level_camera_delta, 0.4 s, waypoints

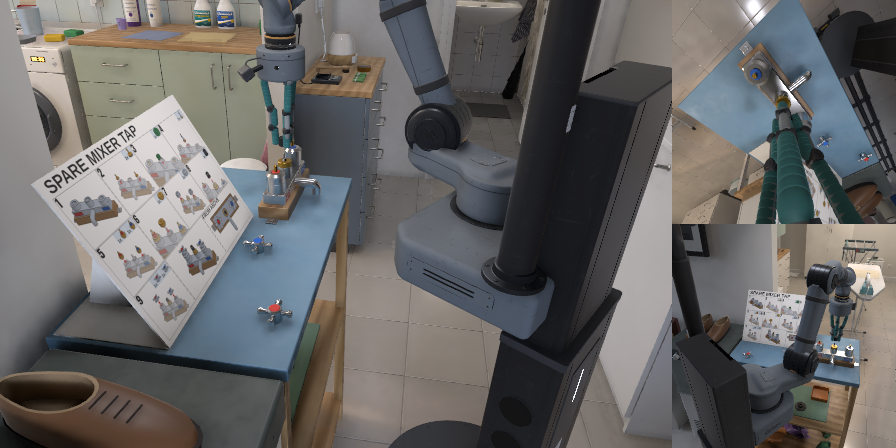R -110 418 1109, 0 100 0, 100 0 -8, 20. Base. Camera 563, 1 50 87, 100 -2 0

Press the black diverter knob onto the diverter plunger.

R500504499500500500492
